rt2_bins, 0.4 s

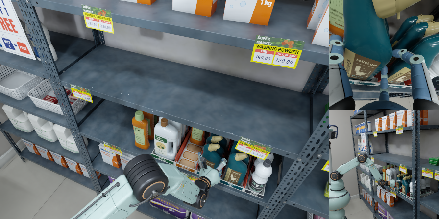R 647 -347 111, 95 -18 -26, -18 -98 0, 90, tips 0 -99 138, 26 15 148, -26 15 148. Base. Camera -39 -377 1071, 66 30 -69, 41 -91 0

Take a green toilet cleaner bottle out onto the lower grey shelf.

0 128 128 128 128 128 128 114 128 124 125 125 126 127 135 124 127 128 128 128
